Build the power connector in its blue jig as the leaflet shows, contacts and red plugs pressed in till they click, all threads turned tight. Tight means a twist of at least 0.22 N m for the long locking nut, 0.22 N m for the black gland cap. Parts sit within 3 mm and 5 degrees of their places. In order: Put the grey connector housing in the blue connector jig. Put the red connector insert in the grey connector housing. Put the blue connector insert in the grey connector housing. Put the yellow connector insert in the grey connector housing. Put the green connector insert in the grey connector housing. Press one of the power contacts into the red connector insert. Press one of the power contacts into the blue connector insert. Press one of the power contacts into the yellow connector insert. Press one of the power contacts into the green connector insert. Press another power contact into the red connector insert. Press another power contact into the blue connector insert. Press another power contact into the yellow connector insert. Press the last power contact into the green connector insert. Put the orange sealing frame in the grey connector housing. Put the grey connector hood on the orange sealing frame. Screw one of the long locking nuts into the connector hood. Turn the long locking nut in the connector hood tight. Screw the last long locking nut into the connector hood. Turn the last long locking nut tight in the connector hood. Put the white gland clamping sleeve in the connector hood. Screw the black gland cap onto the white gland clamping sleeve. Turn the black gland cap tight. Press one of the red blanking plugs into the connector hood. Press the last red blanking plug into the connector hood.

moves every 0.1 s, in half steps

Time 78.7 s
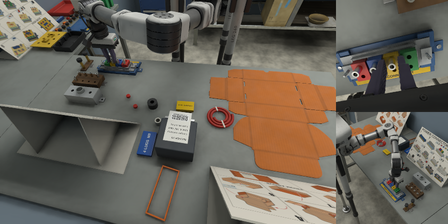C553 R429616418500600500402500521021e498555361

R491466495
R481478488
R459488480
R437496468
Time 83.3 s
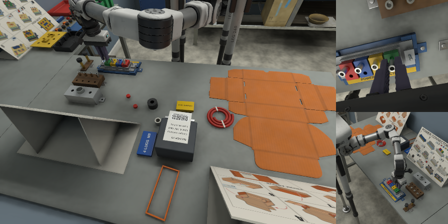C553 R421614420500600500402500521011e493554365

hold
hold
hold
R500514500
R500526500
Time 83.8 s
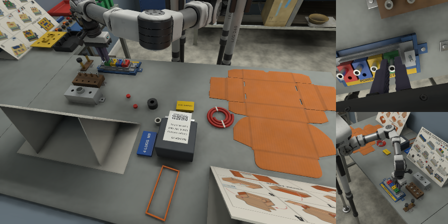C553 R421616420500600500402500521011e493555364

R501534501
R501528501
R501526501
R501524501
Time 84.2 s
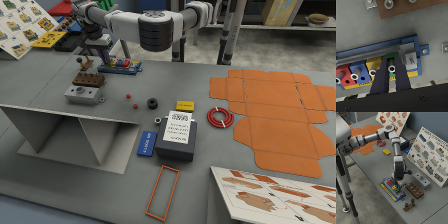C553 R421618420499600499402500521011e492556364

R501514501
R501502501
R500494500
R500488500
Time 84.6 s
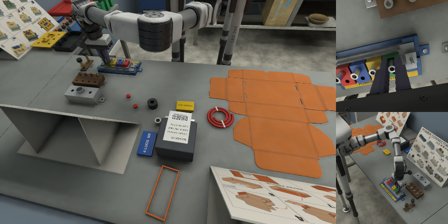C553 R421617420500600500402500521011e492556364

R500488500
hold
R500498500
hold
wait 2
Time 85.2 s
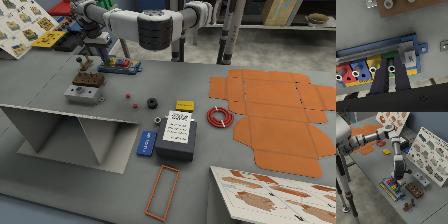C553 R421616420500600500402500521011e492555364

R500504500e500510497
R500508500500500500510
R500506500500500500509
hold
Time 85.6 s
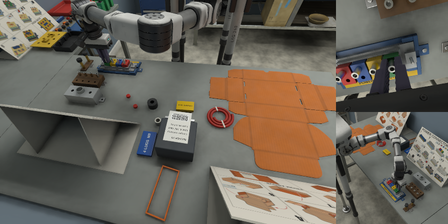C553 R421617420500600500402500521011e492557364

hold
R500500500
hold
R500498500
R500484500
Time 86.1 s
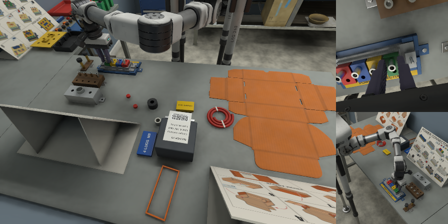C553 R421617420500600500402500521020e492557364

R500468497
R496466489
R490474478
R480488453
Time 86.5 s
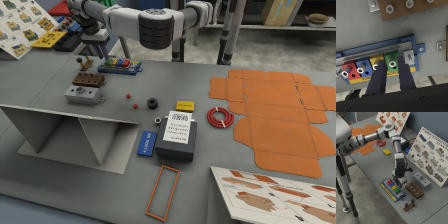C553 R420611418500600500402500521020e493554364

R470498434
R467504426
R469510430
R475530446
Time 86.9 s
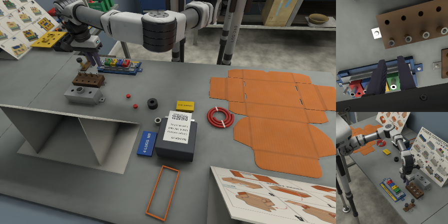C553 R415611404500600500402500521020e495556363

R485548465
R492552485
R497544495
R500526500
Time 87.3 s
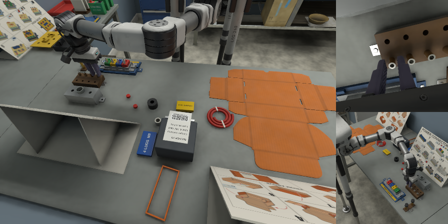C553 R413621399500600500402500521020e495561362

hold
hold
R500498500501500501480
hold
